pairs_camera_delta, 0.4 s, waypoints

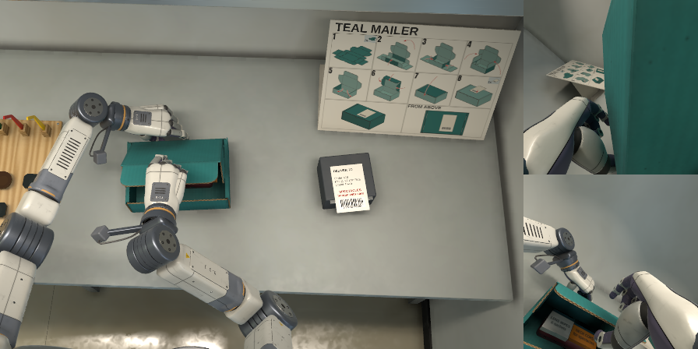R -201 7 1227, 1 -10 99, 2 -99 -10, 37, tips 15 11 124, 15 83 125, 6 43 74, -10 40 66, -21 39 60. L -217 -87 1442, 34 24 91, -94 9 33, 32, tips 15 -15 125, 15 -80 125, 7 -43 74, -10 -40 66, -22 -39 59. Base. Camera 2201, 0 -34 -94

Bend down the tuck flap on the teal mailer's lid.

R: position x=+5 y=-21 z=-11 rotation rx=+7.1 ry=-1.4 rz=-3.2 grip=+1 thumb thumb_x=+0 thumb_y=+0 thumb_z=+1 index index_x=+0 index_y=+0 index_z=+0 middle middle_x=+0 middle_y=+1 middle_z=-1 ring ring_x=+0 ring_y=+0 ring_z=+0 little little_x=+0 little_y=+0 little_z=-1 | L: position x=+0 y=+0 z=+0 grip=+1 thumb thumb_x=+0 thumb_y=+0 thumb_z=+0 index index_x=+1 index_y=+0 index_z=+0 middle middle_x=+0 middle_y=+0 middle_z=+0 ring ring_x=+0 ring_y=+0 ring_z=+0 little little_x=+0 little_y=-1 little_z=-1
